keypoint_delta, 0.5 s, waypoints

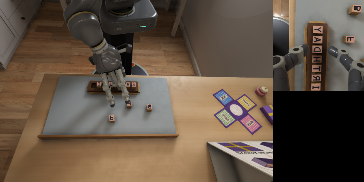R -25 527 403, 41 91 -4, 2 -5 -100, 40, tips 0 -32 176, 30 121 161, 0 31 179, -30 124 158. Camera 1406, 6 84 55, 100 -7 0

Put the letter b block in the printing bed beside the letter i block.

R626497415514501462458503465t500499500i500505495m500500500r500500500
